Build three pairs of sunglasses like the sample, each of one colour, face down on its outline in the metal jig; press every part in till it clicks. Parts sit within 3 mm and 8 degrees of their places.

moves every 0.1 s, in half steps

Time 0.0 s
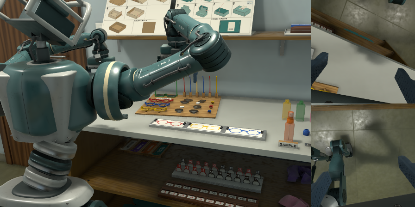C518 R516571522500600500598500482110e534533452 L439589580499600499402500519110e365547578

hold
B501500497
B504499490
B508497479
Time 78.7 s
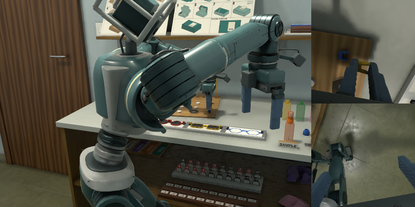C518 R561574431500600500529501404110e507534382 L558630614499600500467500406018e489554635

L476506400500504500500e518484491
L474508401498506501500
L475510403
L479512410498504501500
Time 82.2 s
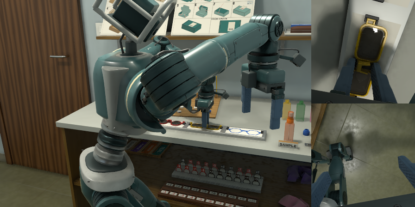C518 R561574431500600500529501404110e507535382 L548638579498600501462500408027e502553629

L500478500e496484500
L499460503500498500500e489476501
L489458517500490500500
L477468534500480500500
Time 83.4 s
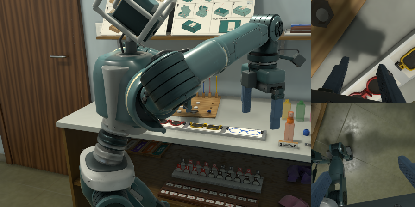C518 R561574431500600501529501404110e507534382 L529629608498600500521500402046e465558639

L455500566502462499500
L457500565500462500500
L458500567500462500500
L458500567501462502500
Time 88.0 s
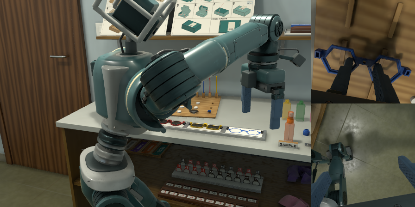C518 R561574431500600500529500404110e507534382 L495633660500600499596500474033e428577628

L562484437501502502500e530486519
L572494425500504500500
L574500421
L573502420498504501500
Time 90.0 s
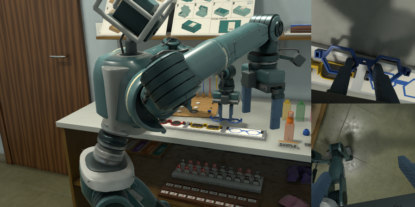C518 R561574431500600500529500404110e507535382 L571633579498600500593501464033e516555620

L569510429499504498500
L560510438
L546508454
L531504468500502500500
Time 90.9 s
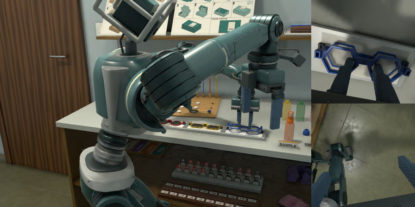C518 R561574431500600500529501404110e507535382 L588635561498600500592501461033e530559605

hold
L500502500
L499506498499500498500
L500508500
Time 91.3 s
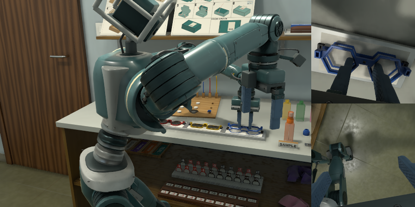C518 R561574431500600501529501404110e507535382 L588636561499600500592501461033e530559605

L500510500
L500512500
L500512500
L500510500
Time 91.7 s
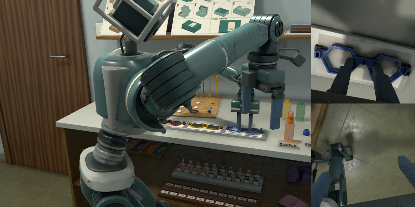C518 R561574431500600501529501404110e507535382 L588638562499600499592500461033e530560605

L500510500
hold
hold
L500506500500500500500
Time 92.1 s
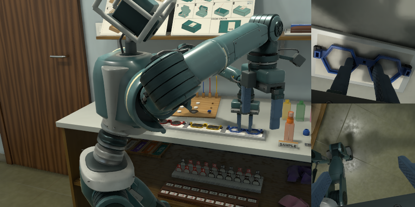C518 R561574431500600501529501404110e507535382 L588639562499600500592500461033e531560604

hold
hold
L497504499
L496502497
hold
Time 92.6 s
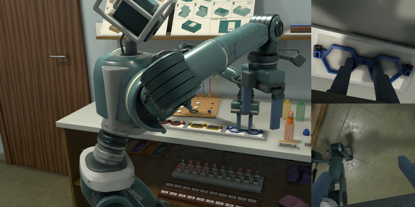C518 R561574431500600501529501404110e507535382 L587639561499600500592501461033e531560605

hold
L500500500
L500502500
L501502502
L503502501
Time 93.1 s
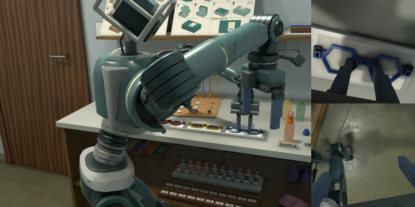C518 R561574431500600501529501404110e507535382 L587639561499600500592500461033e530561605

hold
hold
hold
L500502500500500500510
L500502500500500500509
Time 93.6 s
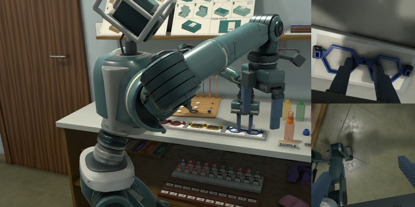C518 R561574431500600500529501404110e507535382 L588639561499600500592500461034e531561604

hold
hold
L500488500
L500466500e496476502
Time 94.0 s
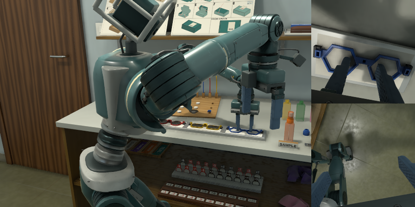C518 R561574431500600500529501404110e507535382 L588638561499600500592500461042e531561605

L493456513500506500500e487468514
L480462531500516500500
L467476546500528500500
L459488557500534500500
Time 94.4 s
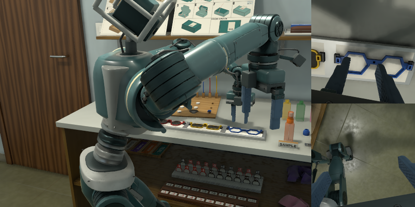C518 R561574431500600501529501404110e507534382 L583631569500600499585500448042e526555610

L456496563500538500512
L457498565500538500500
L457498565501538502500
L455498566501538502500
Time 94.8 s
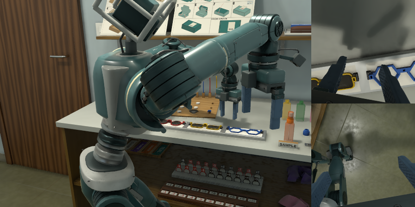C518 R561574431500600501529501404110e507534382 L573630583499600500567500426054e515555621

L453498567500540500500
L456500563500538500500
L457500565501538502500
L457498565501538502500
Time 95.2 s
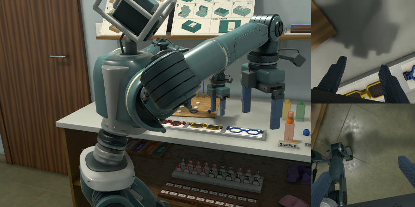C518 R561574431500600501529501404110e507534382 L564630597499600499544500410054e501556630

L455498566500540500500e439500527
L456500563500538500500
L456502563500538500500
L455504566502540499500
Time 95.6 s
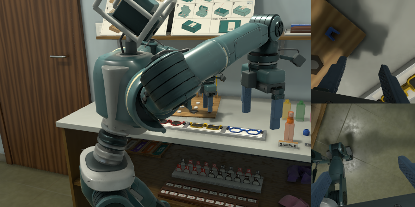C518 R561574431500600501529501404110e507534382 L554630611499600499516499401054e488557636

L455506566502540499500
L457508565501538502500
L458510562501536502500
L460512559500534500500
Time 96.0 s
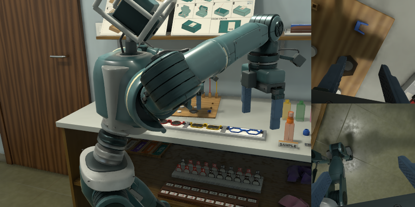C518 R561574431500600501529501404110e507534382 L545632624499600500488500401054e475560639

L467510546500530500500
L477508534500522500500
L486504521500512500500
hold
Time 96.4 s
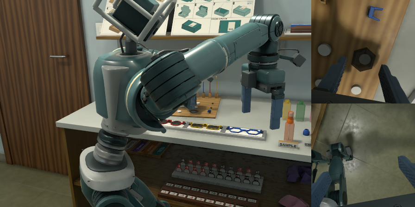C518 R561574431500600501529501404110e507534382 L541633631499600499475499403054e468562639

hold
hold
L502510499501502502500
L500520500
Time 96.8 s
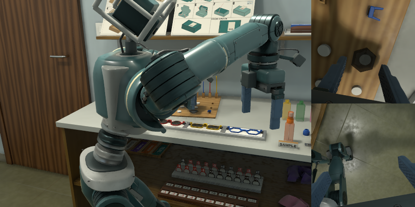C518 R561574431500600501529501404110e507534382 L541635631499600500474499403054e468562639

L500522500
L500520500
L500516500
L500512500
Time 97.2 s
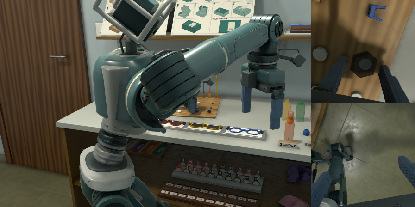C518 R561574431500600500529501404110e507534382 L541638631499600500474499403054e469563639

L500506500
L500504500
hold
L500500500500500500482
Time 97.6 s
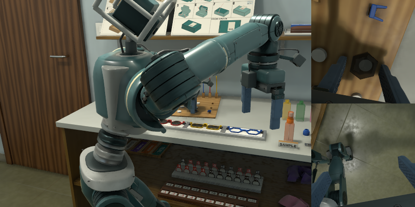C518 R561574431500600500529501404110e507534382 L541639631499600500474499403054e470563639

hold
hold
hold
hold
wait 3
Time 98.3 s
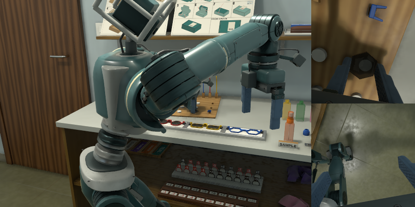C518 R561574431500600500529501404110e507534382 L541639631499600500474499403039e470563639

L500480500e497490499
L504460495e497482499
L520460474500502500500
L537472450500504500500
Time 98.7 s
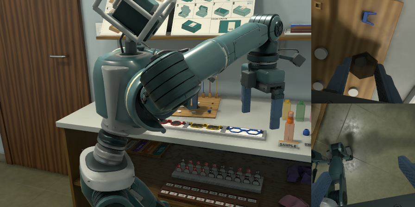C518 R561574431500600500529501404110e507534382 L544632627499600500473499404039e471560639

L554484430500504500500
L562494419500504500500
L566498414500504500500
L568500413500504500500
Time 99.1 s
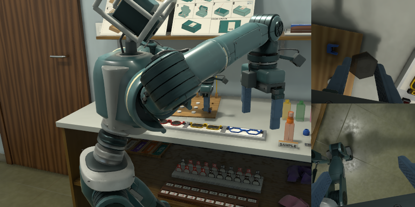C518 R561574431500600500529500404110e507534382 L557631610498600500470500405039e487558636

L568498413499504498500e593490466
L566500414499504498500e587486460
L566498414499504498500e588490453
L566500414500506500500e583502451
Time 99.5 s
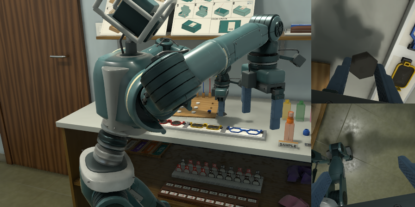C518 R561574431500600500529500404110e507535382 L571631591499600500467500405039e506555627

L566502414e580506446
L566506414500504500500e576508438
L566508414500504500500e573508431
L565510417499506498500
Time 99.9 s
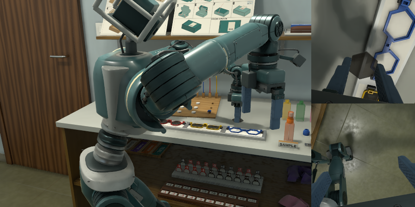C518 R561574431500600500529500404110e507535382 L585632573498600500464500407039e523557614

L559510423
L553512432500504500500
L542510450
L526508464
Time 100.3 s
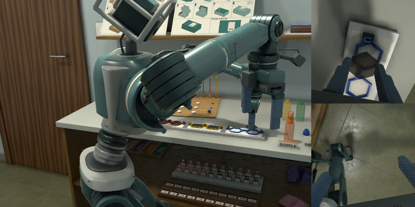C518 R561574431500600500529500404110e507534382 L595635559498600500462499408039e534561599

L513504482
hold
hold
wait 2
L498508501500502500500
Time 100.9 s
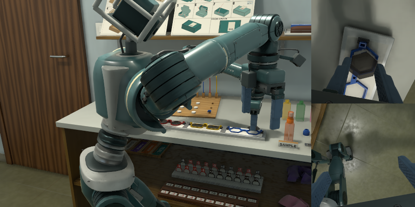C518 R561574431500600500529501404110e507535382 L596635558498600500462499408039e535561597

L498516501
L499516503
L501512502
L500508500
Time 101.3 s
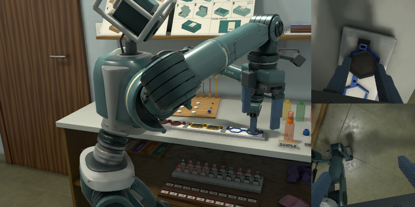C518 R561574431500600501529501404110e507535382 L596638558498600500461499408039e535563597

L500506500
hold
L500502500500500500510
L500500500500500500506
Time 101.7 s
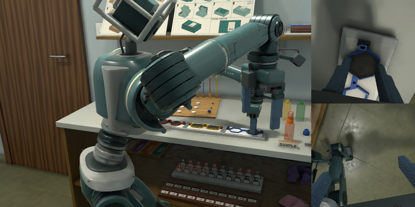C518 R561574431500600501529501404110e507535382 L596639558498600500461499408040e535563597

L500500500
L500494500
L500490500
L500492500499500498500
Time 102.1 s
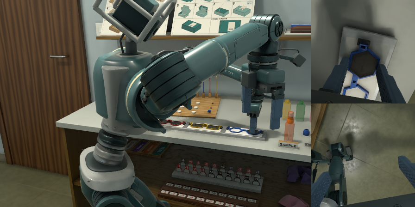C518 R561574431500600501529501404110e507535382 L596638558498600500461499408045e535563597

hold
hold
hold
L500500500500500500482
hold
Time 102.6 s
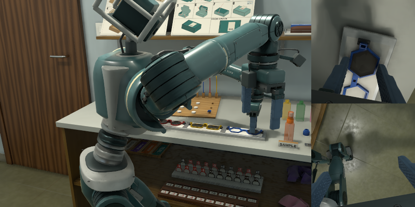C518 R561574431500600501529501404110e507535382 L596637558499600500461499408044e535563597

hold
hold
hold
hold
L500502500
